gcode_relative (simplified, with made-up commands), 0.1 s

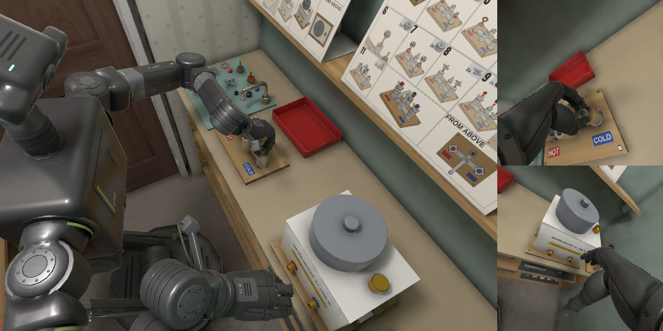R 363 -294 236, 0 0 -100, 100 0 0, 96, tips 15 -12 123, 21 106 124, 4 106 125, -13 107 122, -28 104 102. L 473 153 96, 0 0 -100, -91 -42 0, 13, tips 14 -31 124, 23 -59 126, 6 -59 125, -10 -43 56, -22 -42 51. Base. Camera 347 -406 834, 8 56 -82, 99 -17 -2

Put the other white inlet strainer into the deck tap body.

T2 G91 G1 X1.3 Y-0.1 Z-0.2 A0.0 B0.0 C0.0 S0.0
